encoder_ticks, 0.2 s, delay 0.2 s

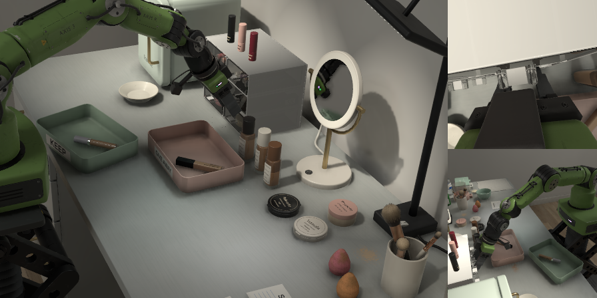R joints -25 72 -17 59 -4 19 26, 649 165 71, 54 0 -84, 0 -100 0, 50. Torso joints 212. Camera -147 -1313 968, 40 75 -52, 90 -44 5
1763,2865,1851,2725,2003,2265,2346,50,212

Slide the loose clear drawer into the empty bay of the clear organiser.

1712,2770,1814,2908,1988,2182,2361,62,212
